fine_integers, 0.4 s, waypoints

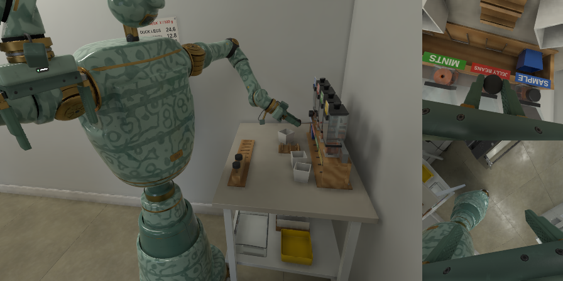R 249 -341 456, 0 0 -100, 0 -100 0, 110. L 370 548 139, 75 33 -57, -41 91 0, 30. Base. Camera 730 -490 610, -58 68 -45, 79 61 -10
24937,-34094,45558,-31406,23,51,11000,36966,54823,13933,-4560,21403,2314,3018,0,0,0

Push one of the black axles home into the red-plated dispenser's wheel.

24946,-34112,45553,-31405,23,53,11000,38055,55236,13937,-4645,21479,2361,118,2,-4,-4
